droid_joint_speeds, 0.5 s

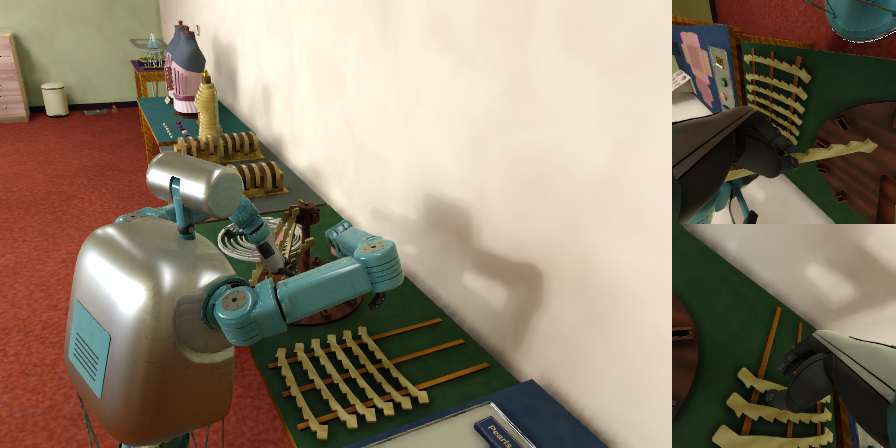R joints 127 32 -113 105 -101 89 -70, 563 -192 124, -19 3 -98, 74 -65 -16, 32, tips 15 24 124, 21 70 126, 4 70 126. L joints 105 15 -72 131 65 -92 -23, 436 -19 211, 77 9 -63, 30 82 49, 3, tips 16 -36 125, 22 -53 126, 4 -55 125. Torso joints 143. Base. Camera -361 -962 950, 65 62 -44, 71 -71 4

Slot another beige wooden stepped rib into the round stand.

[0.01, 0.18, -0.06, 0.23, -0.23, -0.12, -0.05, 0.67, 0.000, 0.000, 0.000, 0.000, 0.000, 0.000, 0.000, 0.000, 0.000, -0.07, 0.10, 0.16, -0.06, -0.06, -0.05, 0.50, 1.00, 0.000, 0.000, 0.000, 0.000, 0.000, 0.000, 0.000, 0.000, 0.000, 0.000, 0.000, 0.000, 0.000]
